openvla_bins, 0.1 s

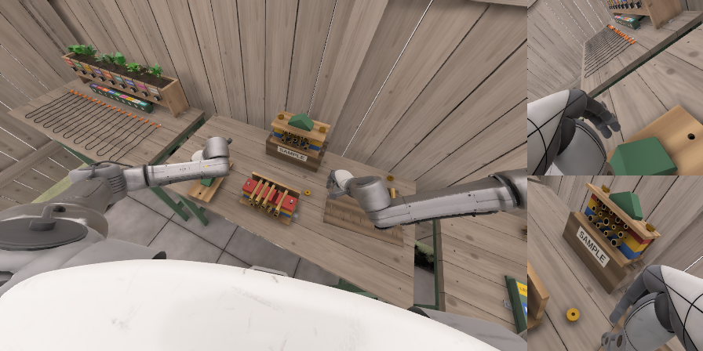R 263 58 704, -5 52 85, 3 -85 52, 5, tips 16 36 133, 17 67 135, 7 47 79, -11 43 71. L -269 -35 835, -4 54 84, 93 34 -17, 63, tips 12 -11 134, 25 -91 135, 7 -90 136, -11 -43 71. Base. Camera 769, 0 -56 -83

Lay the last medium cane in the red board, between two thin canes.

145 127 132 128 141 146 25 128 128 128 128 128 128 128 128 128 128 128 128 128 128 128 128 128 128 156 128 128 128 128 128 128 128 128 128 128 128 128 128 128 128
